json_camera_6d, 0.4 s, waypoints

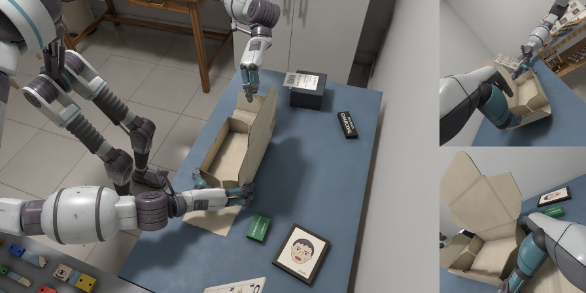R 14 98 1015, 35 -36 86, 92 28 -26, 119, tips 21 -26 144, 30 143 144, 6 142 147. L 105 -175 1087, 8 87 48, 27 -49 83, 30, tips 21 -23 153, 22 -93 155, 9 -54 93. Base. Camera 881, -8 -63 -78
{"right": {"position": [0.014, 0.098, 1.015], "rotation": [0.150, -0.887, -0.437, 0.923, 0.283, -0.259], "gripper": 0.119, "thumb": [0.021, -0.026, 0.144], "index": [0.030, 0.143, 0.144], "middle": [0.006, 0.142, 0.147]}, "left": {"position": [0.105, -0.175, 1.087], "rotation": [-0.958, -0.063, 0.279, 0.273, -0.485, 0.831], "gripper": 0.030, "thumb": [0.021, -0.023, 0.153], "index": [0.022, -0.093, 0.155], "middle": [0.009, -0.054, 0.093]}, "base": [0.000, 0.000, 0.000]}

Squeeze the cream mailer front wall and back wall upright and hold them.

{"right": {"position": [0.015, 0.099, 1.017], "rotation": [0.154, -0.884, -0.442, 0.924, 0.288, -0.253], "gripper": 0.119, "thumb": [0.021, -0.022, 0.145], "index": [0.030, 0.138, 0.146], "middle": [0.006, 0.139, 0.147]}, "left": {"position": [0.120, -0.196, 1.122], "rotation": [-0.975, 0.028, 0.219, 0.188, -0.409, 0.893], "gripper": 0.030, "thumb": [0.021, -0.023, 0.153], "index": [0.022, -0.093, 0.155], "middle": [0.009, -0.054, 0.093]}, "base": [0.000, 0.000, 0.000]}
